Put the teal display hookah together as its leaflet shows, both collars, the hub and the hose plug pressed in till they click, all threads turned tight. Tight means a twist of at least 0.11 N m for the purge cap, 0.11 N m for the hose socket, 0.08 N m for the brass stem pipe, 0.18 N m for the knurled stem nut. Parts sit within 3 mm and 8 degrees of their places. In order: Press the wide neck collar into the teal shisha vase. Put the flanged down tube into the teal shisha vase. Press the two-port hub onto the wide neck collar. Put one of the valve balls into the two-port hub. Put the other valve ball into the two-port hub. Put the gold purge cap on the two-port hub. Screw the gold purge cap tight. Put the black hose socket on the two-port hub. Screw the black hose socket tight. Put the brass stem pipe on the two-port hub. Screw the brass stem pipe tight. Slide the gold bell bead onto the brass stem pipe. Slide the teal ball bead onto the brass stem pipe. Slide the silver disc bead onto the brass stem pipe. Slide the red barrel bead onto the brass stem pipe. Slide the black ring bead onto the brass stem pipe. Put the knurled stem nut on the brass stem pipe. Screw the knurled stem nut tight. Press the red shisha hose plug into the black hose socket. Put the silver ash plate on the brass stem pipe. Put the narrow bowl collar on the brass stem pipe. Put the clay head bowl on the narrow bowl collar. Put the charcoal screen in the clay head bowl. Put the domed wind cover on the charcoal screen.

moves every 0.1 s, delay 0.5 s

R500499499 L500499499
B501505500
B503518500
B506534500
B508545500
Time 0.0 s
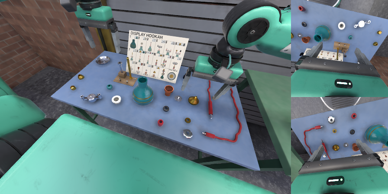C553 R546572311500600500406500535110e630529275 L453551354499600500406500534110e369511319 E519553

B508550500
B508547500
R502499497 B506536500
B503520500
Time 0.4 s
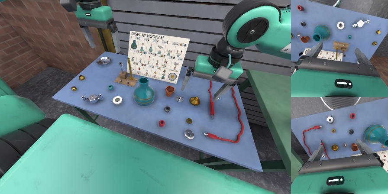C553 R546572312500600500406500535110e628529276 L453550354499600500406499534110e367511320 E519553

hold
hold
hold
hold
